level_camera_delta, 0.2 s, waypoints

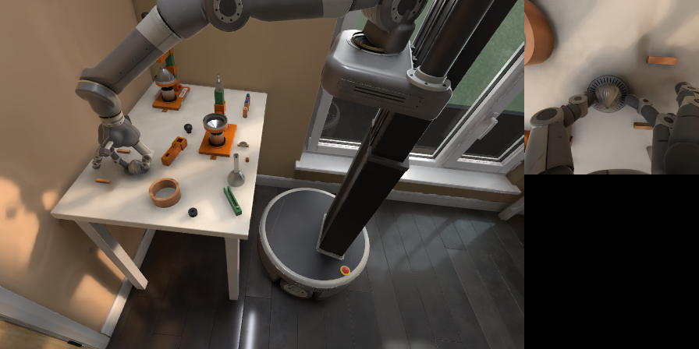R -396 633 596, 1 100 0, -100 1 9, 53, tips 0 -42 175, 30 110 168, 0 34 177, -30 110 168. Base. Camera 1426, 6 74 67, 100 -8 0

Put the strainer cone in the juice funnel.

R501461500500500500485t500510498i500492505m500486497r500492504 B500500500
